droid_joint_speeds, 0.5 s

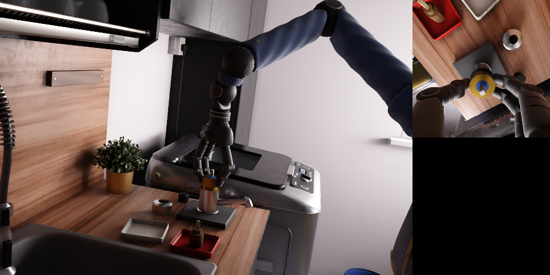R joints 136 38 -136 119 -61 23 -164, 677 -253 124, 1 1 -100, 83 -56 0, 40, tips 0 -31 175, 15 31 177, -15 31 177. Torso joints 637. Camera 400 975 490, 24 -95 -19, -96 -26 11

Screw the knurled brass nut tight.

[-0.10, 0.06, 0.15, -0.02, -0.13, -0.03, 1.61, 0.83, 0.000, 0.000, 0.000, 0.000, 0.000, 0.000, 0.000, 0.000, 0.000, 0.001]
